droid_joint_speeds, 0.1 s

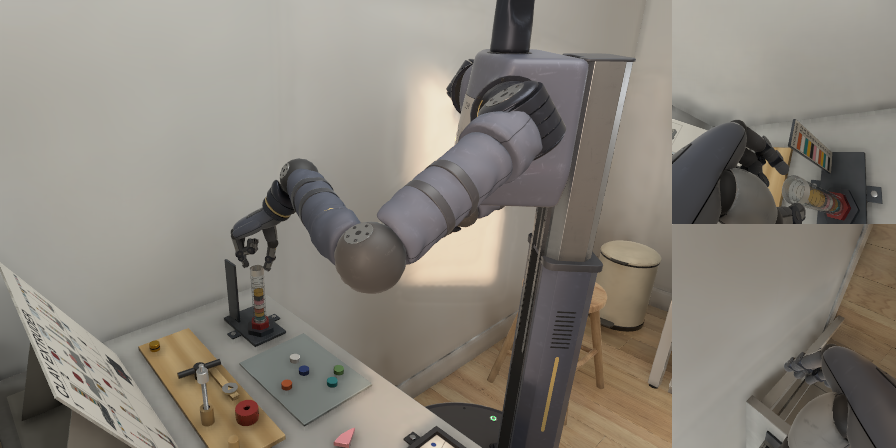R joints -60 19 -12 128 -69 -15 -124, 272 -201 96, 94 32 11, 20 -25 -95, 96, tips 15 -12 123, 21 106 124, 4 106 125, -13 107 122, -28 104 102. L joints 56 41 -71 113 33 -75 60, 531 116 170, 0 0 -100, -99 17 0, 20, tips 14 -23 125, 15 -71 125, 7 -45 67, -10 -41 60, -22 -40 54. Torso joints 727. Base. Camera 279 1027 638, 9 -92 -38, -100 -10 0

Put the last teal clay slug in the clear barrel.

[0.00, -0.01, 0.00, 0.00, -0.01, 0.01, 0.01, 0.00, 0.000, 0.000, 0.000, 0.000, 0.000, 0.000, 0.000, 0.000, 0.000, 0.000, 0.000, 0.000, 0.000, 0.000, 0.000, 0.04, 0.01, 0.03, 0.04, 0.05, -0.06, -0.01, 0.80, 0.009, -0.012, 0.000, 0.001, 0.016, 0.001, -0.005, 0.008, 0.022, 0.000, 0.000, 0.000, 0.008, 0.012, 0.022, 0.001, 0.000, 0.000, 0.00]
